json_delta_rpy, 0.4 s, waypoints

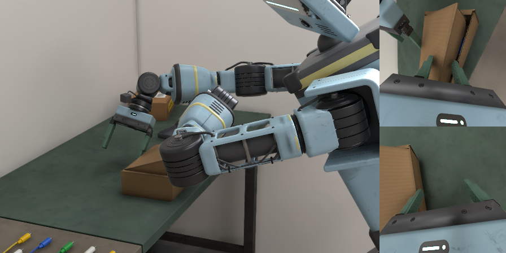R 718 -13 79, 16 58 -80, 98 1 20, 100. L 535 -1 101, 62 -16 -77, -78 0 -63, 46. Base. Camera -56 1475 680, 34 -89 -30, -94 -35 -1

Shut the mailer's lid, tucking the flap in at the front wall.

{"right": {"position": {"x": 2.4, "y": -63.2, "z": 40.0}, "rotation": {"roll": -2.9, "pitch": -3.5, "yaw": -1.7}, "grip": 0.41}, "left": {"position": {"x": -12.6, "y": -0.5, "z": -2.0}, "rotation": {"roll": -0.6, "pitch": 28.9, "yaw": -0.1}, "grip": 0.61}, "base": {"forward": 0.0, "left": 0.1, "turn_left": 0.0}}
